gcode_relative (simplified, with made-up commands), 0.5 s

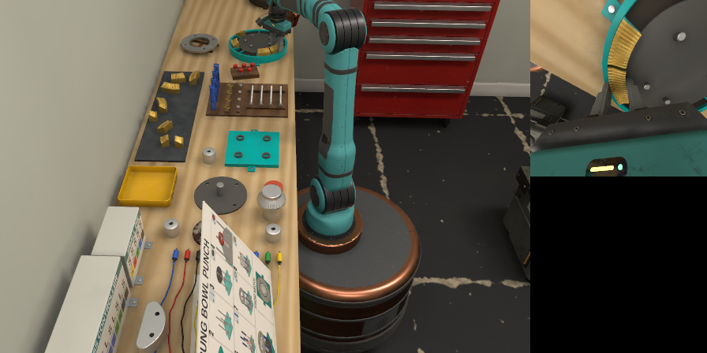R 423 -491 44, 0 -1 -100, 91 -41 0, 26. Camera -95 1352 1061, 22 -71 -67, -95 -30 1

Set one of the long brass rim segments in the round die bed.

G91 G1 X-0.1 Y0.1 Z-1.5 A0.0 B0.0 C0.0 S38.4
